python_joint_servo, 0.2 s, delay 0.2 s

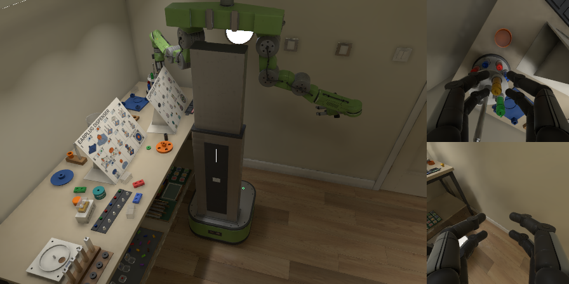R joints 88 7 58 10 103 -143 23, 264 -546 160, 67 51 -54, 60 -80 0, 40, tips 18 -28 147, 18 28 146, -18 28 146, -18 -28 147. L joints 45 25 42 32 42 -122 32, 466 584 180, 0 0 -100, -82 -57 0, 28, tips 18 22 146, 18 -22 147, -18 -22 147, -18 22 147. Torso joints 821. Base. Camera -1335 -311 1150, 74 21 -64, 26 -97 -1
right.servo_j([1.542, 0.127, 1.020, 0.181, 1.800, -2.491, 0.407])
right.gripper.move(0.040)
right.move_thumb(0.018, -0.028, 0.147)
right.move_index(0.018, 0.028, 0.146)
right.move_middle(-0.018, 0.028, 0.146)
right.move_ring(-0.018, -0.028, 0.147)
left.servo_j([0.788, 0.430, 0.739, 0.555, 0.738, -2.138, 0.553])
left.gripper.move(0.028)
left.move_thumb(0.018, 0.022, 0.146)
left.move_index(0.018, -0.022, 0.147)
left.move_middle(-0.018, -0.022, 0.147)
left.move_ring(-0.018, 0.022, 0.147)
torso.move(0.821)
base.move(0.000, 0.000, 0.000)

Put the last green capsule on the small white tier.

right.move_index(0.018, 0.029, 0.146)
right.move_ring(-0.018, -0.028, 0.146)
left.servo_j([0.787, 0.426, 0.832, 0.527, 0.797, -2.234, 0.612])
left.move_thumb(0.018, 0.022, 0.147)
